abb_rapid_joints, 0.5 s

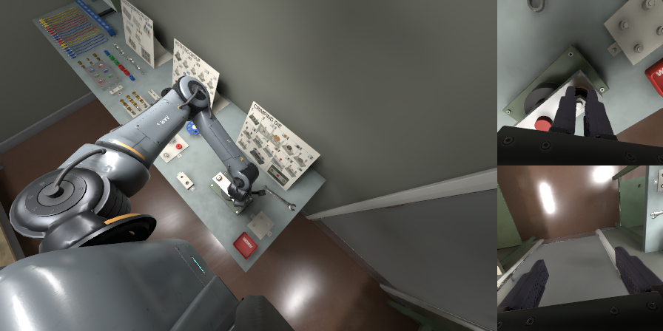R joints 4 137 -4 108 -74 44 112, 355 -504 611, 0 0 -100, 0 100 0, 94. L joints 73 32 -126 115 -53 -31 -64, 274 158 125, 0 0 -100, -79 -61 0, 16. Torso joints 683. Base. Head 45 69. Camera 200 39 930, 26 26 -93, 71 -71 0
T_ROB_R: MoveAbsJ [4.0,136.5,-3.8,108.3,-73.5,44.0,111.7], vmax, fine, tool0;
T_ROB_R: g_MoveTo 94.0;
T_ROB_L: MoveAbsJ [73.1,31.7,-125.5,115.4,-53.4,-31.2,-64.3], vmax, fine, tool0;
T_ROB_L: g_MoveTo 16.3;
Set_torso [683.2];
Set_base [0.0,0.0,0.0];
Set_head [44.9,68.8];

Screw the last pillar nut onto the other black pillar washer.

T_ROB_R: MoveAbsJ [4.0,136.4,-3.8,108.4,-73.4,43.9,111.9], vmax, fine, tool0;
T_ROB_L: MoveAbsJ [72.8,31.5,-126.4,116.3,-53.3,-32.5,-131.0], vmax, fine, tool0;
T_ROB_L: g_MoveTo 12.4;
Set_base [-0.1,0.0,0.0];
Set_head [44.8,68.8];
